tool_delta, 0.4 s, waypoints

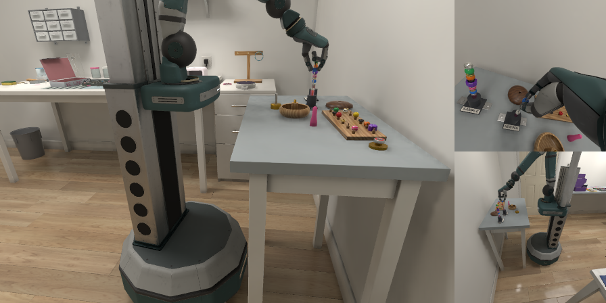R 298 93 938, 15 95 27, 91 -2 -41, 4, tips 16 33 124, 16 60 125, 7 44 67. Base. Camera 1033, -1 39 92, 100 3 0

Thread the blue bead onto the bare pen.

R484498550500500500496t500503499i500497499m500500500 B500500500
